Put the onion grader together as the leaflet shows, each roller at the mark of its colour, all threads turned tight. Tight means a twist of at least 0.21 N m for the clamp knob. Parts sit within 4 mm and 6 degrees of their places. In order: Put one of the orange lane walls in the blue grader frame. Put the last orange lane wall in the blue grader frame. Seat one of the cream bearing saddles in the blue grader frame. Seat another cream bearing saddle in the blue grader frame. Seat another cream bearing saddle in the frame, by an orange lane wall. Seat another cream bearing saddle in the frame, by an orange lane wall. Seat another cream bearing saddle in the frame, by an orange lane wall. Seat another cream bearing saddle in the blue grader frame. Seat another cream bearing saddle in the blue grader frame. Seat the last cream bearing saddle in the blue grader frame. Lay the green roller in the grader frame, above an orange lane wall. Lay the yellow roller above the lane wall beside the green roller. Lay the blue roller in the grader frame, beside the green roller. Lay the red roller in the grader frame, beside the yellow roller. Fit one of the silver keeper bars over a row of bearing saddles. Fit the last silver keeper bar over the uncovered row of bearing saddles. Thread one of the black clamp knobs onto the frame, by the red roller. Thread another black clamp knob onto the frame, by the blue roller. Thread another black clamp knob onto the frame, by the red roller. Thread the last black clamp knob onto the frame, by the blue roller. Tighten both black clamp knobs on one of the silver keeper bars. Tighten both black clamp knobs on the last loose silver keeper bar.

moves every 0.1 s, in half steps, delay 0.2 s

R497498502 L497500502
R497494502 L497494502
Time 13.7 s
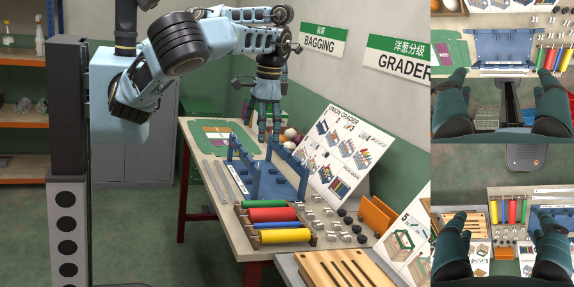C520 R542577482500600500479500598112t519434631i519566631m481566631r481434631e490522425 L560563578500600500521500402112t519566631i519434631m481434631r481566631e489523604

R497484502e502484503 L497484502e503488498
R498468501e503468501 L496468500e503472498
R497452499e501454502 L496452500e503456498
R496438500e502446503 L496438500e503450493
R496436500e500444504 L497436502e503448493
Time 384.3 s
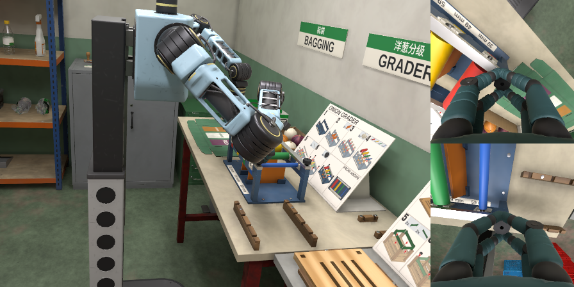C520 R552618533500600500531500405000t520496629i519503629m481504630r481498628e536575459 L534618611500600500424500565000t520501628i519494631m481499629r481505631e486531662

Rt499515492i500477486m500477485r500520487
Rt499512494i500482489m500482489r500515491
R497498499500498500500t499510495i500485491m500484491r500513493 L497498499502498499500t499489494i500526483m500521486r500473482
R497498499500494500500t499501498i500496496m500495496r500502497e503492498 L497498499502494499500t499499498i500512492m500507494r500487491
R497498499500492500500t499491501i500509501m500508501r500490502 L497498499500492500500t499511502i500495499m500491501r500505498
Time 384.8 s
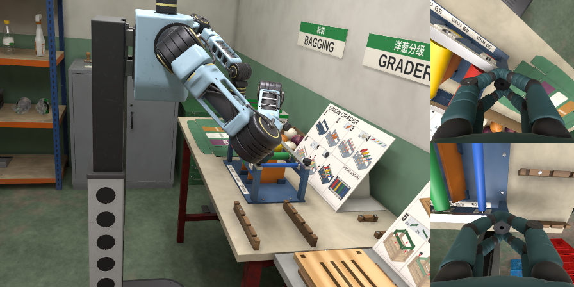C520 R552618533500600500528500404000t520496629i519503629m481504630r481498628e536575459 L534618611500600500425500567000t520501628i519494631m481499629r481505631e487531662

R496498500502490499500t499488502i500514502m500513502r500485503 L497498499500490500500t499515503i500489501m500485502r500512500
R496498500502468499500t499488502i500515502m500514502r500484503 L497496499500468500500t499516504i500486502m500483503r500513501
R497498499500428500500i500512502m500511501r500487502 L497498499500426500500t499513503i500488502m500485503r500512502
R499500498500392500500t499498501i500506501m500504501r500496501 L499498498500388500500t500504501i500494501m500493501r500504501e502504499
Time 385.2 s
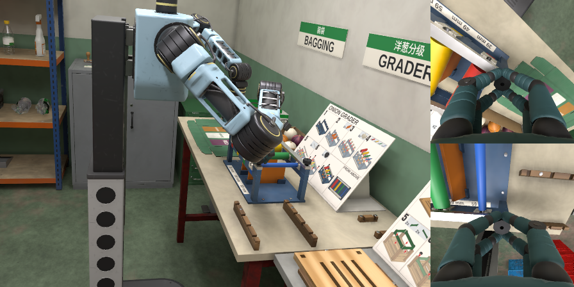C520 R552618533500600500533500406008t519487631i519511630m481511630r481489630e536574459 L534618611500600500422500563006t519512630i519489630m481490630r481511630e487531662

R501500497500372500500t500501500i500501500 L499500498500366500500t500499500i500499500m500499500
R498500497500364500500t500501500i500498500m500499500r500502500 L499500498499358498500i500502500m500502500r500499500
R499498498500362500500e520466494 L497498499499356498500r500499500
R499498498500360500500 L496498498499356498500m500502500
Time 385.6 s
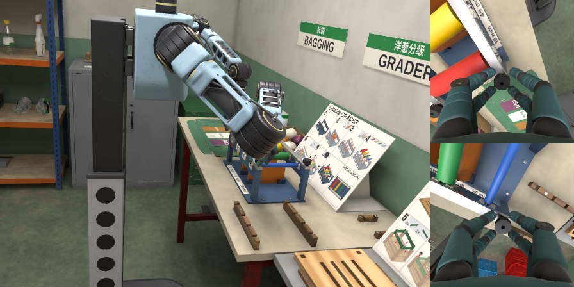C520 R552618533500600500580500440019t519483631i519519631m481518632r481482632e539570458 L534618611500600500400500507020t519518632i519482631m481481631r481518631e486532662

R499498498500360500500 L496498498500356500500e502504499
R499500498500360500500 L499500498500356500500
R499498498500360500500 L499498498500354500500
R499498498500360500500 L499500498500354500500
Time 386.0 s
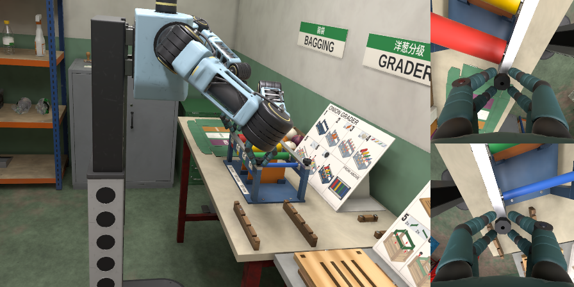C520 R552618533500600500599500515017t519483631i519517631m481517631r481483631e542565457 L534618611500600500427500431017t519517631i519483631m481483631r481517631e486533663

R497498499500360500500 L497498499500354500500e498504501
R497500499500360500500 L497498499500356500500
R499500498500360500500e514472500 L499498498500356500500
R498500497500360500500 L499500498500356500500
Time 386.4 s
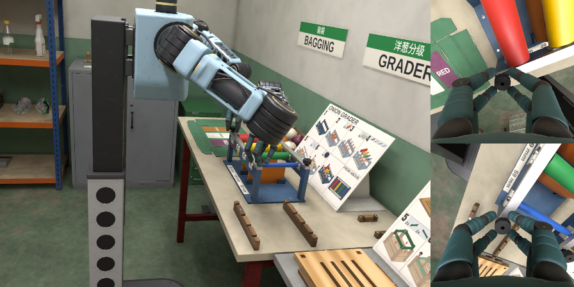C520 R552618533501600500558500582017t519483631i519517631m481517631r481483631e544561457 L534618611500600500502500400017t519517631i519483631m481483631r481517631e485534663

R499498498500362500500 L499500498500354500500
R499498498498362501500 L497498499500354500500e499508498
R499498498498360501500 L497498499500354500500
R499500498500360500500 L499498498500356500500
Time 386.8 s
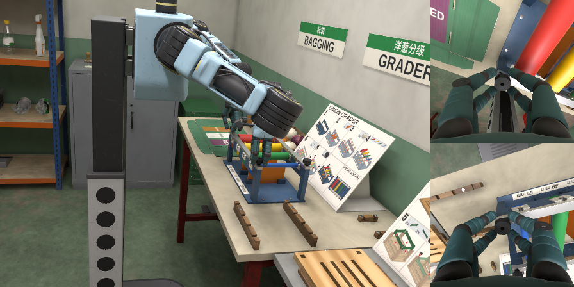C520 R552618533500600500482500598017t519483631i519517631m481517631r481483631e546557457 L534618611500600500575500434017t519517631i519483631m481483631r481517631e484536663

R497500499500360500500 L499500498500356500500e502506499
R499498498500360500500 L498500497500356500500
R497498499500360500500 L498498497500354500500
R497498499500360500500 L499498498500354500500
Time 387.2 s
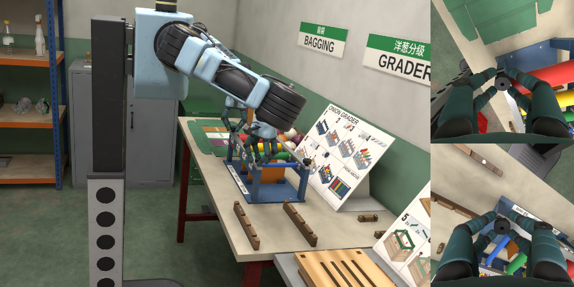C520 R552618533500600500412500547017t519483631i519517631m481517631r481483631e547553457 L534618611500600500598500520017t519517631i519483631m481483631r481517631e484537663

R496500498500360500500e509476504 L497498499500354500500e502504499
R499500498500360500500 L497500499500356500500
R499498498500360500500 L497500499500356500500
R499498498500360500500 L499500498500356500500
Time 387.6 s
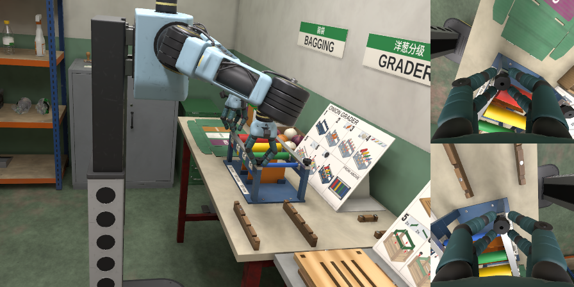C520 R552618533500600500402500479017t519483631i519517631m481517631r481483631e549550458 L534618611500600500560500580017t519517631i519483631m481483631r481517631e483538663

R499498498502360499500 L499498498500354500500e502504499
R499500498502384499500 L499498498500380500500
R498500497500428500500 L497498499500424500500
R498500497500466500500 L497500499500464500500
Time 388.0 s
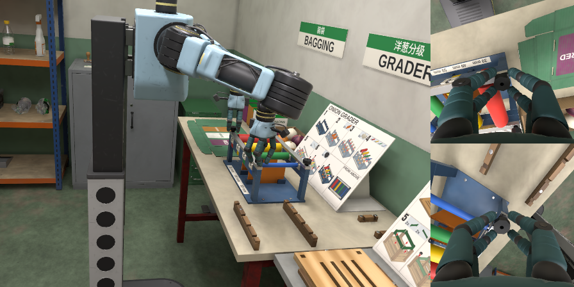C520 R552618533500600500453500412017t519483631i519517631m481517631r481483631e550547458 L534618611500600500474500597017t519517631i519483631m481483631r481517631e483539663

hold
R497498499
hold
Rt500506500i500495500m500495500r500506500 Lt500494500i500506500m500505500r500494500
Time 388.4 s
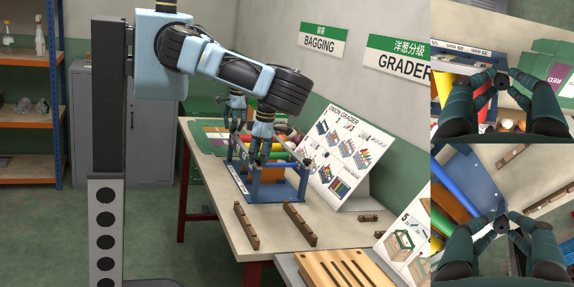C520 R552618533500600500467500406017t519483631i519517631m481517631r481483631e550546458 L534618611500600500459500591017t519517631i519483631m481483631r481517631e483539663

R499500498500504500500 L499498498500504500500
R499500498500508500500t500506500i500495500m500495500r500506500 L499498498500508500500t500494500m500505500r500494500
R499500498500510500500t500500499i500495500m500495500r500506500 L499498498500510500500t500494500i500506500m500506500r500494500
R497498499500516500500i500495500m500495500r500506500 L499498498500516500500t500494500i500501500m500506500r500494500
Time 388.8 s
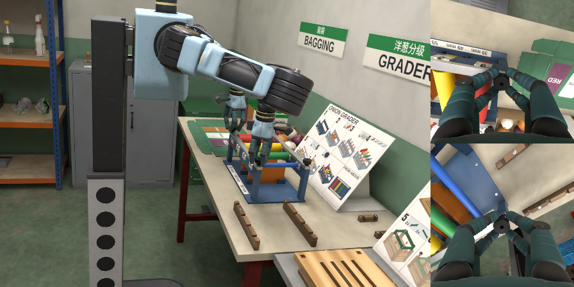C520 R552618533500600500465500406008t519488632i519513631m481513631r481488631e550547458 L534618611500600500460500592008t519512631i519488632m481488631r481512631e483539663

R497498499500552500500t500499500i500495500m500495500r500506500 L497498499500552500500t500494500m500506500r500494500
R497498499500590500500i500494500m500495500 L497500499500594500500t500498499i500504499m500502499r500498499
R499500498500620500500t500503499i500494497m500494498r500507497e496512498 L499500498500624500500t500492496i500517493m500512494r500488494
R499500498500634500500t500512495i500482491m500482491r500518490 L498500497500638500500t500484491i500528486m500524486r500475486
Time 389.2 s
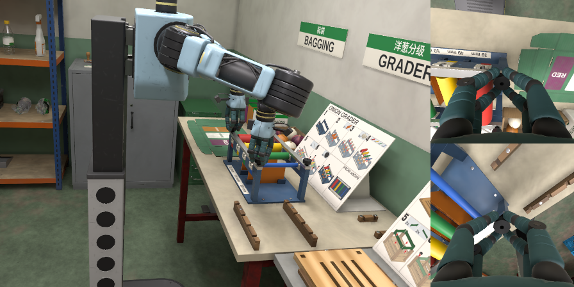C520 R552618533500600500443500418004t519487631i519508632m481508631r481493632e549548458 L534618611500600500485500599001t519506632i519489632m481492632r481508632e483539663

R499500498500638500500t500519491i500473483m500472483r500528482 L496498498500642500500t500479487i500532479m500530480r500469479e507486500
R497498499499640498500t500519490i500472481m500470480r500531479 L497498499502644499500t499482489i500528481m500527482r500472481
R499498498499640498500m500473482r500526482 L497496499502644499500m500525483
R499498498500640500500i500474482m500472481r500527481e493518500 L497496499500646500500t498485491
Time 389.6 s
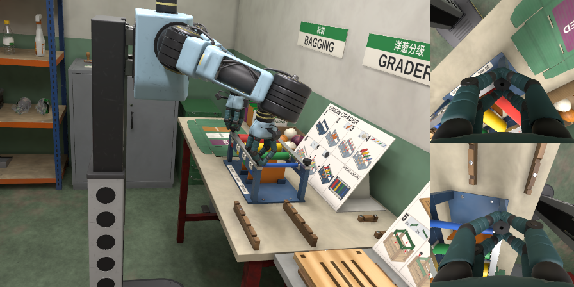C520 R552619533500600500402500480000t519492629i519503630m481504630r481498630e548551457 L534618611500600500560500580000t520500628i519494631m481498629r481503630e484538663

R498498497500640500500 L497496499500644500500i500529480
R498498497500640500500 L497498499500644500500
R498498497500642500500 L497498499500644500500
R498498497500642500500e492518498 L497498499502644499500
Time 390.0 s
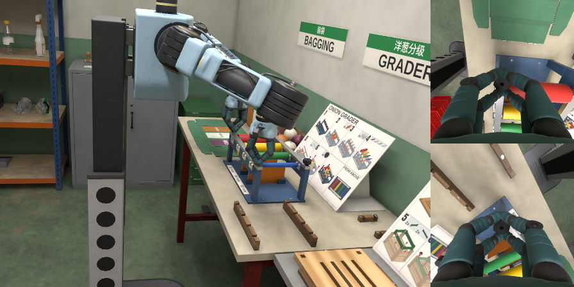C520 R552619533500600500417500556000t519493629i519503630m481505630r481498630e547554457 L534618611500600500599500511000t520500628i519494631m481498629r481504630e484537663

R498498497500640500500 L497498499502644499500
R498498497500640500500 L497498499500646500500
R495498496500640500500 L498498501500646500500e504490500
R495498496500640500500 L498498501500644500500
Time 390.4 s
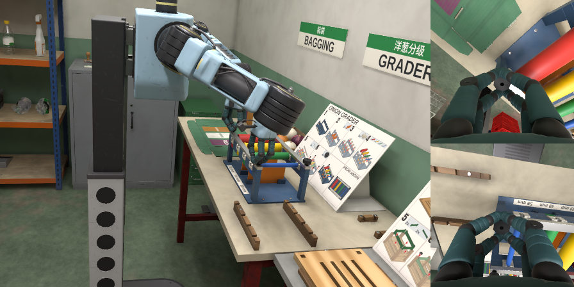C520 R552619533500600500483500599000t519493629i519503630m481505631r481498630e546557457 L534618611500600500575500434000t520500628i519494631m481498629r481504630e485536663

R495498496500640500500 L498498501500644500500
R495498496500640500500e490520499 L497498499500644500500
R496498498500640500500 L497498499500644500500
R494498499500640500500e493514500 L499498498500644500500e506488498
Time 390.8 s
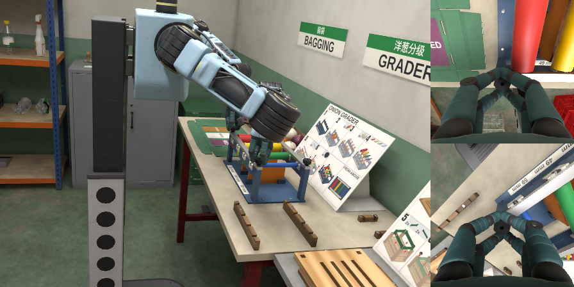C520 R552619533500600500559500581000t519493629i519503630m481505631r481499629e544562457 L534619611500600500502500400000t520500628i519494631m481498629r481505631e485535663

R494498499501640502500 L499498498500644500500
R494498499500640500500 L499498498500644500500
R494498499500640500500 L499498498499646498500
R494498499500640500500e490520506 L499498498500646500500e506490498
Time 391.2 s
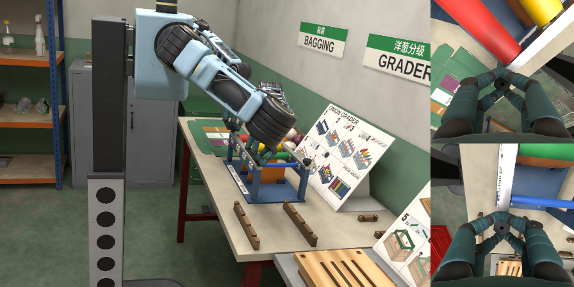C520 R552619533500600500599500513000t519493629i519503630m481506631r481499629e542565457 L534619611500600500429500430000t520500628i519494631m481498629r481505631e486533663

R494498499502640499500e479534504 L499498498500644500500
R494498499502640499500 L499498498500644500500
R494498499502640499500 L497498499500644500500
R496498500500632500500 L497498499500638500500e505490497
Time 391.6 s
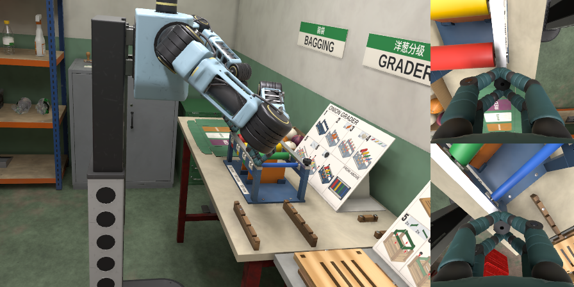C520 R552619533500600500579500438000t519493629i519503630m481505631r481499629e539570458 L534619611500600500400500505000t520500628i519494631m481498629r481505631e486532662

R496498500500594500500 L497498499500598500500
R497498499500552500500 L497498499500554500500
hold
Rt499511494i500481488m500478486r500519488 Lt498491496i500523487m500517490r500478487
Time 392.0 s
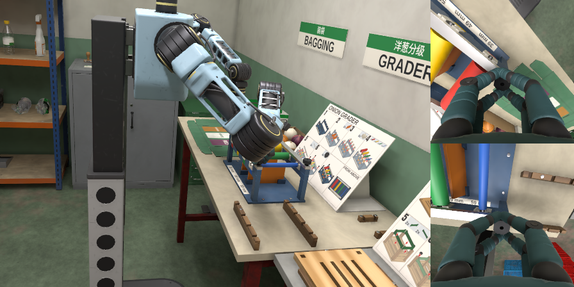C520 R552619533500600500529500404000t519493629i519503630m481505631r481499629e536575459 L534619611500600500422500563000t520500628i519493631m481499629r481505631e487531662

Rt499511495i500481489m500479487r500518489 Li500522487m500516490r500479487
hold
Rt500506498i500490495m500489495r500510495 Lt499493496i500519489m500514492r500482489
R496498500500496500500t500501500i500500499m500500501r500501500 L497498499500496500500t499502499i500508495m500503497r500494495
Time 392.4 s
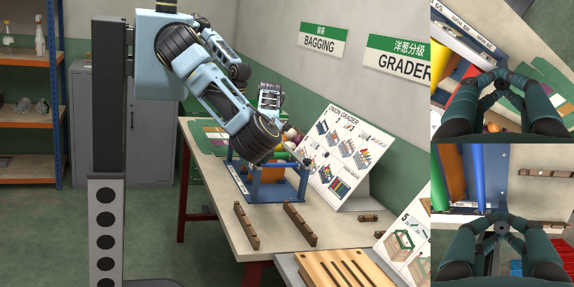C520 R552619533500600500528500404000t519492629i519503630m481505631r481499630e536575459 L534619611500600500423500564000t520500629i519494631m481498629r481505630e487531662

R496498500500492500500t500498500i500502500m500503500r500498500 L497498499502492499500t499513502i500494500m500490502r500507500
R497500499500490500500t500496500i500504500m500505500r500496500 L497498499502490499500t499516503i500489501m500485502r500512501
R497500499500468500500t500492500i500510500m500511499r500487500 L497496499500466500500t499516503i500488501m500484503r500513502
R497500499500428500500t500490500i500512500m500512499r500485500 L497498499500426500500t499510501i500489500m500486501r500510501
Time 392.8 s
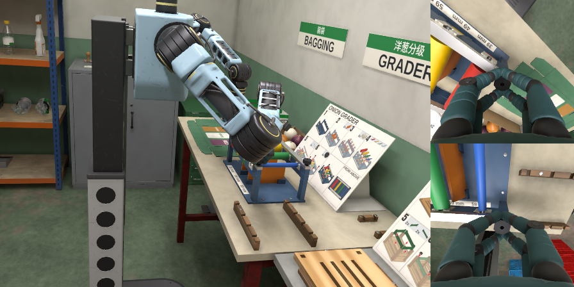C520 R552619533500600500531500405000t519490630i519506630m481508631r481497630e536575459 L534619611500600500421500561003t519510630i519490630m481492630r481509630e487531662

R497498499500392500500t500495501i500512500m500508500r500484500e521470492 L499500498500390500500t499503500i500495500m500495500r500504500
R499498498502372499500t499499501m500503500r500493500 L499500498500368500500t500499500i500499500m500499500
R500498496500364500500i500502501m500500501r500499501 L499498498500360500500t500498500i500502500m500502500r500499500e498504501
R498500497500362500500i500498501 L499498498499356498500m500502500
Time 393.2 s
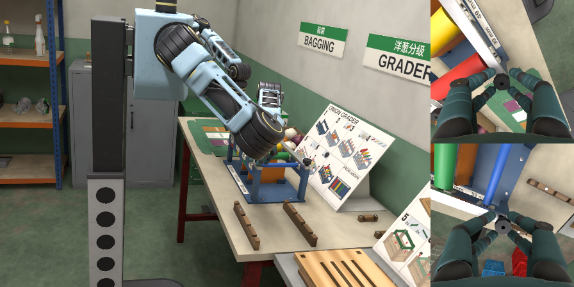C520 R552619533500600500580500439020t519483631i519519630m481518631r481481630e538571458 L534619611500600500400500504020t519517631i519482631m481481631r481517631e487532662

R499500498500360500500 L496498498499356498500
R499500498500360500500m500499500 L496500498500356500500
R499498498500360500500 L497500499500356500500e500506500
R499498498500360500500 L499498498500356500500
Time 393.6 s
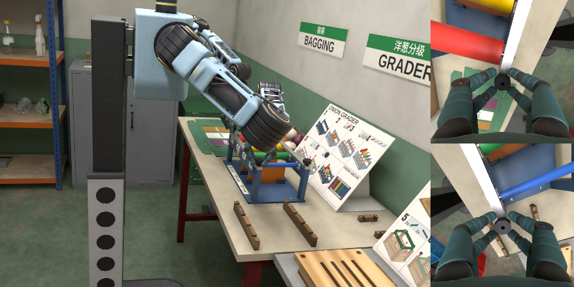C520 R552619533501600500600499505017t518483631i519517631m481517631r481483631e541566457 L534618611500600500422500437017t519517631i519483631m481483631r481517631e486533663

R499498498500360500500 L499498498500356500500
R499498498500360500500e516468499 L499498498500356500500
R497500499500360500500 L499498498500356500500
R497500499498362501500 L497500499500356500500
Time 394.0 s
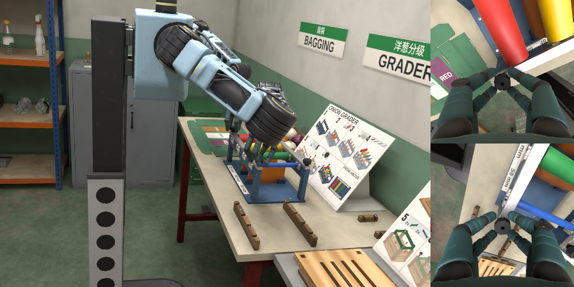C520 R552619533501600500558499581017t518483631i519517631m481517631r481483631e543562457 L534618611500600500503500400017t519517631i519483631m481483631r481517631e485535663

R497500499498362501500 L497500499502356499500e500506500
R499498498500360500500 L497500499502356499500
R499498498500360500500 L499498498500356500500
R498498497500360500500 L498498497500356500500e498506501
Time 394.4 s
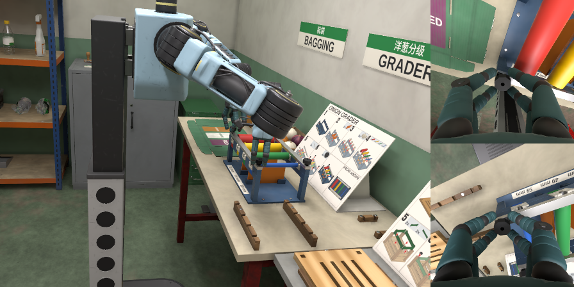C520 R552619533500600500493500600017t518483631i519517631m481517631r481483631e546558457 L534619611500600500568500427017t519517631i519483631m481483631r481517631e485536663

R499498498500360500500 L498498497500356500500
R499500498500360500500 L499498498500356500500
R499500498500360500500 L499500498500356500500e500506500
R499500498500360500500 L497500499500356500500
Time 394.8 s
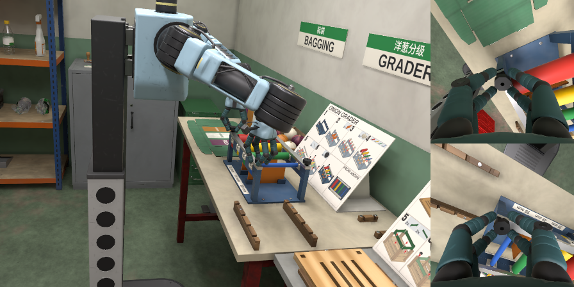C520 R552619533500600500423500564017t518483631i519517631m481517631r481483631e547554457 L534618611500600500600500500017t519517631i519483631m481483631r481517631e484537663

R497498499500360500500e510474505 L497500499500356500500
R497498499499360498500 L497498499500356500500
R497498499499360498500 L499498498500356500500e502504499
R499498498500362500500 L499498498500356500500
